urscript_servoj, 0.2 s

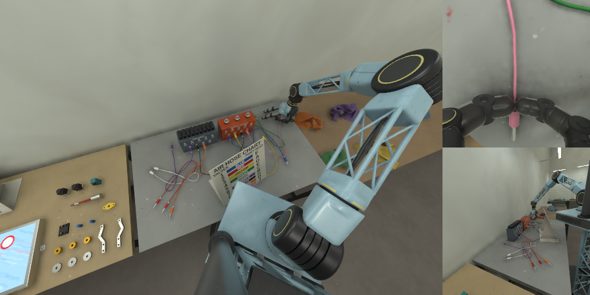R joints 15 59 32 92 -40 41 -57, 780 101 8, 0 3 -100, -6 100 3, 1, tips 0 -15 158, 30 125 157, 0 9 161, -30 125 157. Torso joints 585. Camera -1 229 867, 42 19 -89, 40 -92 0
servoj([0.2559, 1.0243, 0.5663, 1.6011, -0.7051, 0.7205, -0.9979])
rq_move(254)
set_thumb([0.000, -0.015, 0.158])
set_index([0.030, 0.125, 0.157])
set_middle([0.000, 0.009, 0.161])
set_ring([-0.030, 0.125, 0.157])
set_torso([0.585])

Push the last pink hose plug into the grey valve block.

servoj([0.2692, 0.9886, 0.5813, 1.6324, -0.6977, 0.7290, -1.0114])
rq_move(255)
set_thumb([0.000, -0.013, 0.156])
set_index([0.030, 0.118, 0.163])
set_middle([0.000, 0.004, 0.158])
set_ring([-0.030, 0.118, 0.163])
